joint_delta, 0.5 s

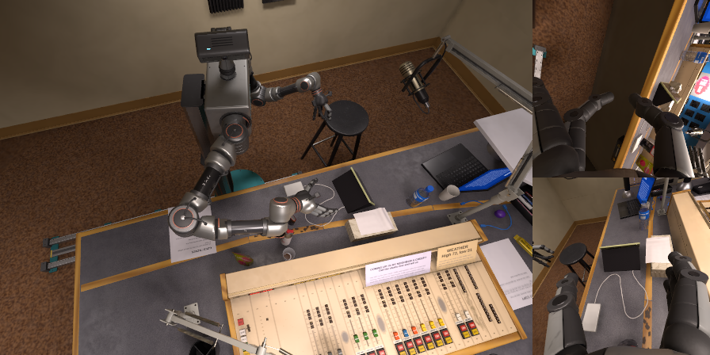R joints 90 123 -101 125 -52 27 -134, 414 -480 1257, 81 35 -47, 33 -93 -12, 126, tips 0 -75 145, 23 74 147, 0 74 147, -23 74 147. L joints 13 7 -16 118 39 -86 152, 578 105 1028, 40 -62 -67, 36 -57 74, 21, tips 0 20 145, 23 -103 129, 0 -18 146, -23 -103 129. Torso joints 864. Base. Camera 155 -871 2248, 3 44 -90, 100 -6 0

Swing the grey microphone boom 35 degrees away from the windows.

R503504498501502502496500 L498500499504498499501501t500500500i500501501m500499500r500501500 B546510510
